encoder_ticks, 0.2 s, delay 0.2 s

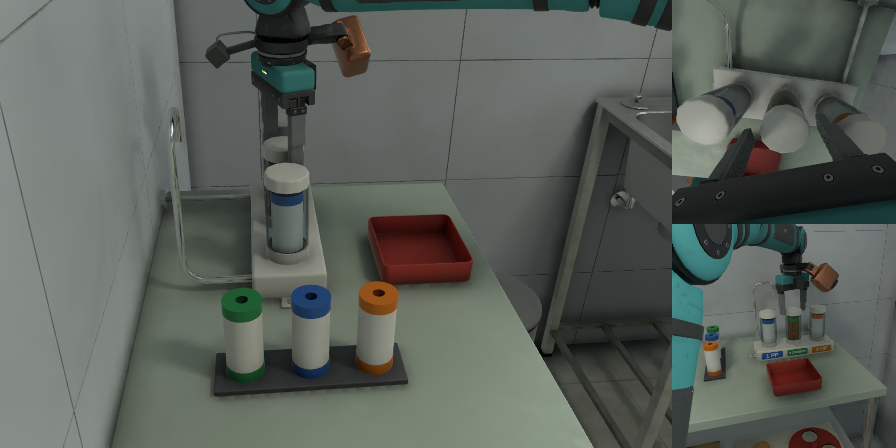R joints -23 22 75 0 83 130, 815 314 166, 0 0 -100, 95 -30 0, 78. Camera 157 878 536, 60 -62 -50, -71 -71 3
1791,2297,2901,2047,2992,3529,78

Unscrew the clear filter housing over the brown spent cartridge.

1792,2295,2911,2049,2982,3561,78
